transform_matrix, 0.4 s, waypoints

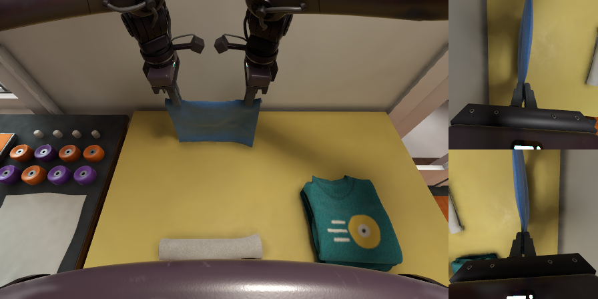R 559 -65 1010, 2 10 -100, 100 0 2, 4. L 560 128 1010, 2 -10 -99, -100 1 -2, 4. Base. Head 0 56. Camera 130 1 1416, 55 0 -83, 0 -100 0
right matrix: -0.001 1.000 0.017 0.559 0.995 -0.001 0.097 -0.065 0.097 0.017 -0.995 1.010; gripper: 0.004
left matrix: -0.008 -1.000 0.024 0.560 -0.995 0.006 -0.098 0.128 0.097 -0.024 -0.995 1.010; gripper: 0.004
base: 0.000 0.000 0.000
head: 0.000 0.979

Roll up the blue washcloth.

right matrix: -0.005 0.998 0.068 0.512 0.995 -0.002 0.103 -0.065 0.103 0.068 -0.992 0.978; gripper: 0.000
left matrix: -0.013 -0.997 0.076 0.512 -0.995 0.005 -0.099 0.128 0.098 -0.077 -0.992 0.980; gripper: 0.000
